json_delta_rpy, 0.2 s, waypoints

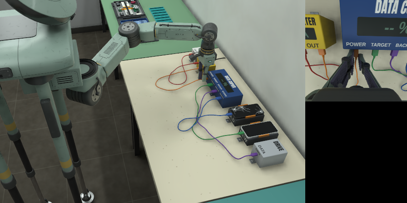R 801 141 56, 0 0 -100, 2 -100 0, 11. Base. Camera 256 -994 972, 18 73 -66, 97 -24 0

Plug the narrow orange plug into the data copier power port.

{"arm": {"position": {"x": 8.2, "y": 0.0, "z": 0.0}, "rotation": {"roll": -0.1, "pitch": -0.3, "yaw": 0.0}, "grip": 0.00}, "base": {"forward": 0.1, "left": 0.0, "turn_left": 0.0}}
